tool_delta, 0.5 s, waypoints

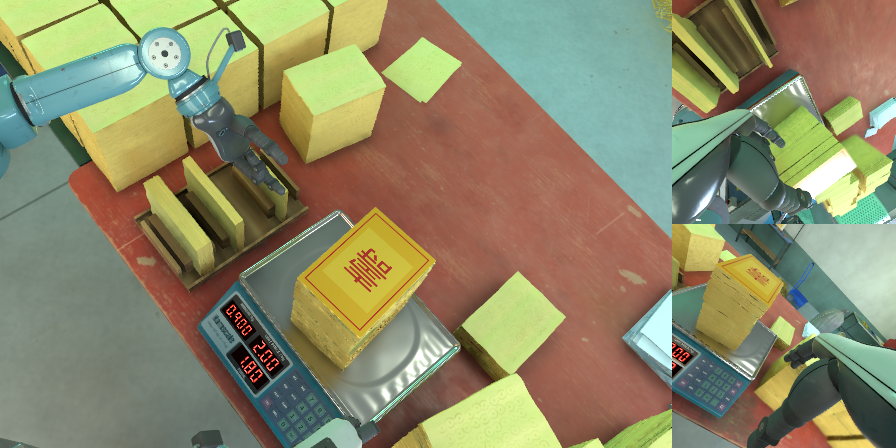R 75 780 79, 0 100 0, 83 0 56, 96, tips 15 -12 123, 21 106 124, 4 106 125. L 7 743 456, 78 0 -63, 0 -100 0, 47, tips 15 -5 124, 15 -89 125, 6 -43 74. Base. Camera 1075, 11 89 45, 99 -12 0

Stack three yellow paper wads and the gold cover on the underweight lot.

done
